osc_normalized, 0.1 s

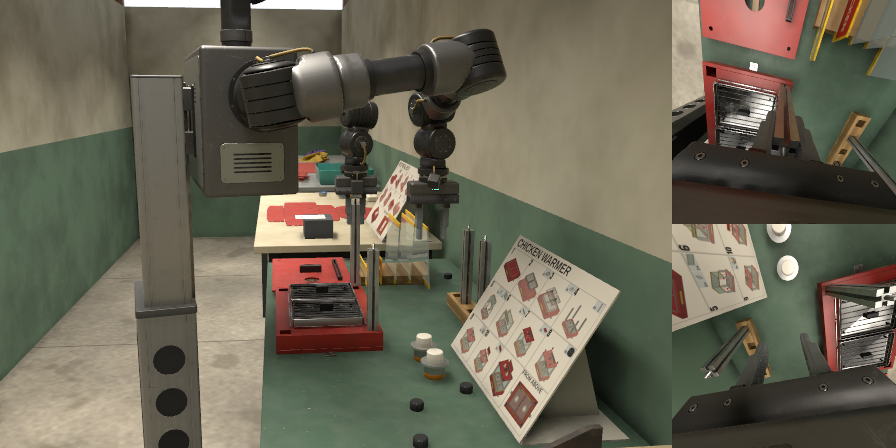R 480 -41 262, 0 0 -100, -98 21 0, 45. L 407 276 240, 0 0 -100, 98 -22 0, 24. Base. Camera -159 -1307 566, 30 93 -20, 95 -31 0

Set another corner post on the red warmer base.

[0.000, 0.000, 0.000, 0.000, 0.000, 0.000, 0.18, -0.002, 0.000, -0.025, 0.000, 0.000, 0.000, 0.99, 0.000, 0.000, 0.000]
